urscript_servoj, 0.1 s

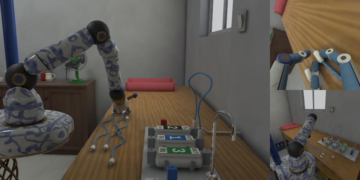R joints -19 54 26 111 118 29 5, 389 479 25, 2 83 -56, 0 -56 -83, 24, tips 0 -20 147, 17 10 147, -17 10 147. Torso joints 513. Base. Camera 548 -875 384, -7 98 -17, 100 7 -1
servoj([-0.3285, 0.9467, 0.4459, 1.9337, 2.0593, 0.5146, 0.0944])
rq_move(212)
set_thumb([0.000, -0.020, 0.147])
set_index([0.017, 0.010, 0.147])
set_middle([-0.017, 0.010, 0.147])
set_torso([0.513])
set_base([0.000, 0.000, 0.0000])

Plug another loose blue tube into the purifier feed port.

servoj([-0.3393, 0.9696, 0.4352, 1.9196, 2.0753, 0.5221, 0.0742])
set_base([0.000, 0.000, -0.0001])
